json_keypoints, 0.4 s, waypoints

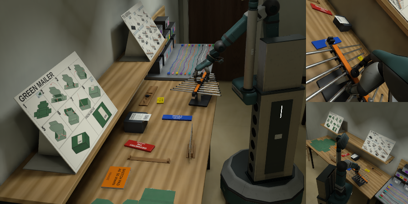R 107 406 160, 0 0 -100, 15 99 0, 33, tips 15 15 125, 15 82 125, 6 44 74. Base. Camera -1791 971 1025, 88 -12 -45, -16 -98 -7
{"arm": {"points": [106.8, 406.5, 279.9, 102.8, 380.4, 160.0, 110.7, 432.3, 159.9], "thumb": [15.2, 15.3, 124.5], "index": [14.9, 82.1, 125.1], "middle": [5.8, 43.6, 73.9]}, "base": [0.0, 0.0, 0.000]}

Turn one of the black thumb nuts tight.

{"arm": {"points": [115.7, 382.3, 279.8, 112.3, 356.7, 159.8, 119.8, 407.5, 159.7], "thumb": [15.5, 15.1, 124.5], "index": [14.7, 78.7, 126.1], "middle": [5.8, 43.6, 74.0]}, "base": [0.3, 0.0, 0.000]}
